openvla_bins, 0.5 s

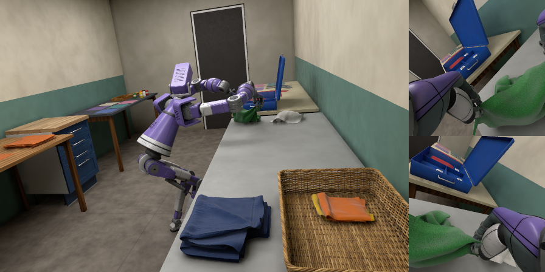R 415 -225 2252, 17 91 38, 69 -39 62, 2, tips 15 40 123, 20 58 126, 5 57 125, -12 52 122. L 248 -244 2353, 19 91 37, -50 41 -76, 0, tips 16 -41 123, 21 -56 126, 4 -54 125, -12 -49 121. Base. Camera 608, -12 -95 -28

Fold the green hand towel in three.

124 101 111 137 137 126 0 128 128 128 128 128 128 128 128 128 128 127 128 130 100 124 138 144 127 0 128 128 128 128 128 128 128 128 128 128 128 128 128 128 128
